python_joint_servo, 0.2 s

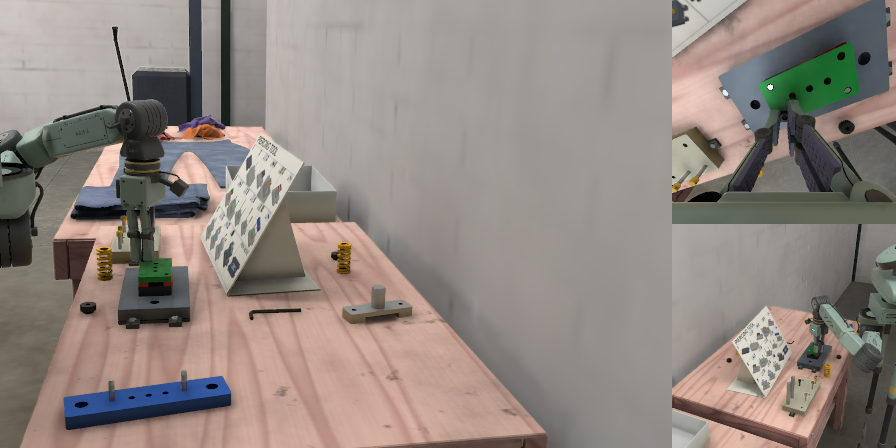R joints -78 97 58 139 -119 -105 160, 491 38 84, 0 0 -100, -73 -68 0, 9. Torso joints 601. Base. Camera -3 -1259 497, 56 79 -25, 82 -58 4
arm.servo_j([-1.361, 1.687, 1.009, 2.427, -2.085, -1.837, 2.791])
arm.gripper.move(0.009)
torso.move(0.601)
base.move(0.000, 0.000, 0.000)

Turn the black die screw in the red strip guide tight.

arm.gripper.move(0.020)
